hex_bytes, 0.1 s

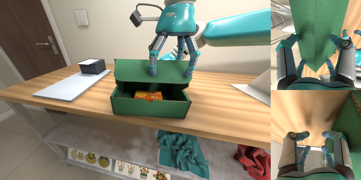R 91 180 399, -57 81 14, -66 -35 -66, 49, tips 0 -31 123, 30 0 122, 0 31 123, -32 0 123. L 88 77 250, 0 100 3, -64 -2 77, 97, tips 0 54 123, 55 0 123, 0 -56 123, -54 0 123. Base. Head 12 32. Camera 234, 0 53 85, 100 0 0

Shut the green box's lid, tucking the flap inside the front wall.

8008008008008008009BB80080080080080080080080080080080080080080080080080080043B8007D78007D480080480081180382A800800800800800800800
